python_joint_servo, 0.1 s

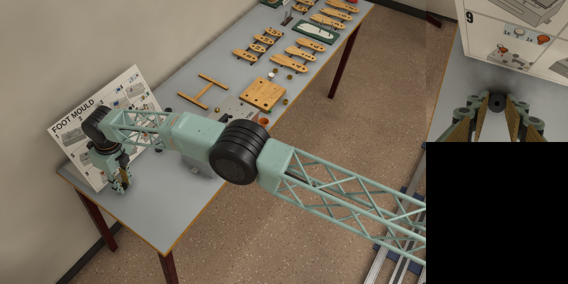R joints -9 81 32 0 67 0, 1116 169 29, 0 0 -100, 15 -99 0, 30. Torso joints 204. Base. Camera 428 548 1187, 36 -50 -79, -81 -59 1
arm.servo_j([-0.153, 1.415, 0.553, 0.003, 1.176, 0.003])
arm.gripper.move(0.030)
torso.move(0.204)
base.move(0.000, 0.000, 0.000)

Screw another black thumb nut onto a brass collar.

arm.servo_j([-0.142, 1.368, 0.605, 0.003, 1.170, -0.086])
arm.gripper.move(0.021)
